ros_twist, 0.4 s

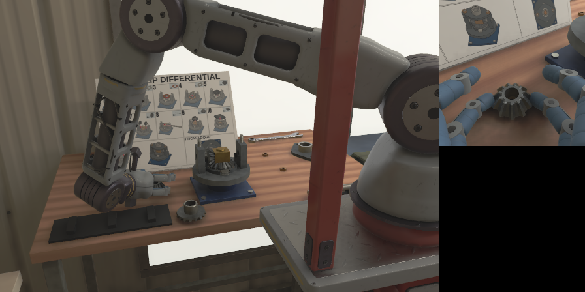R 699 379 31, 79 -49 -38, -53 -85 0, 70, tips 18 -43 146, 18 43 147, -18 29 148, -18 -30 148. Base. Camera -237 421 496, 90 -21 -37, -24 -97 -2

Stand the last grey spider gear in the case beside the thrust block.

twist: {linear: {x: -0.001, y: -0.010, z: 0.099}, angular: {x: 0.07, y: 0.09, z: -0.31}}
gripper: {position: 0.070}
thumb: {thumb_x: 0.000, thumb_y: 0.000, thumb_z: 0.000}
index: {index_x: 0.000, index_y: 0.000, index_z: 0.000}
middle: {middle_x: 0.000, middle_y: 0.000, middle_z: 0.000}
ring: {ring_x: 0.000, ring_y: 0.000, ring_z: 0.000}
cmd_vel: {linear: {x: 0.000, y: 0.000}, angular: {z: 0.000}}
